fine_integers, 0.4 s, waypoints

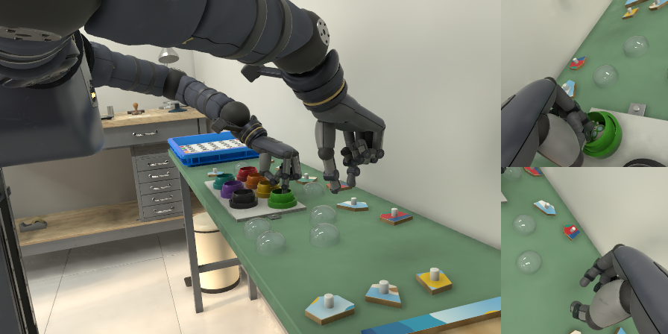R 471 -310 137, 0 0 -100, 91 42 0, 12, tips 15 28 124, 15 66 125, 7 44 74, -10 41 66, -21 39 60. L 497 2 37, 4 -25 -97, -66 72 -21, 0, tips 21 -44 80, 18 -47 124, 6 -43 74, -10 -40 66, -22 -39 60. Base. Camera 179 -829 301, 27 94 -22, 95 -30 -8
47066,-30989,13745,16853,26505,-63,1221,1486,2758,12420,1503,6592,12550,667,4366,7430,-1004,4055,6632,-2110,3893,5969,49741,206,3746,10949,-28603,3814,0,2117,-4418,8016,1759,-4742,12444,597,-4347,7416,-960,-4033,6620,-2238,-3858,5989,0,0,0

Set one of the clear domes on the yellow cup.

47059,-30997,13747,16853,26504,-66,1199,1515,2788,12457,1497,6604,12539,662,4374,7449,-1010,4066,6650,-2077,3884,5956,50693,1394,6801,11102,-28727,1253,0,2164,-4377,8072,1742,-4841,12504,595,-4328,7443,-958,-4034,6612,-2213,-3858,6007,1,0,-2
